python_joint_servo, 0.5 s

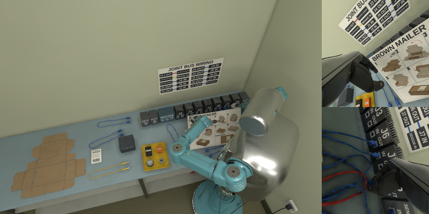R joints -23 67 -33 80 154 25 -85, 228 -598 30, -7 -33 -94, 98 -21 0, 3, tips 15 33 124, 16 58 125, 6 44 69. L joints 73 5 -96 101 36 -72 73, 385 -109 273, 0 0 -100, -85 52 0, 17, tips 15 -25 124, 15 -69 125, 7 -43 74. Torso joints 531. Base. Camera 72 660 1492, 40 -49 -78, -82 -58 -5
right.servo_j([-0.395, 1.165, -0.571, 1.389, 2.691, 0.442, -1.485])
right.gripper.move(0.003)
right.move_thumb(0.015, 0.033, 0.124)
right.move_index(0.016, 0.058, 0.125)
right.move_middle(0.006, 0.044, 0.069)
left.servo_j([1.280, 0.083, -1.682, 1.756, 0.631, -1.263, 1.278])
left.gripper.move(0.017)
left.move_thumb(0.015, -0.025, 0.124)
left.move_index(0.015, -0.069, 0.125)
left.move_middle(0.007, -0.043, 0.074)
torso.move(0.531)
base.move(0.000, 0.000, 0.000)

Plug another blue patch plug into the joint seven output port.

right.servo_j([-0.581, 1.294, -0.514, 1.577, 2.655, 0.552, -1.344])
right.gripper.move(0.000)
right.move_thumb(0.017, 0.049, 0.118)
right.move_index(0.019, 0.041, 0.119)
right.move_middle(0.006, 0.044, 0.064)
left.gripper.move(0.016)
left.move_thumb(0.015, -0.024, 0.124)
left.move_middle(0.006, -0.044, 0.074)
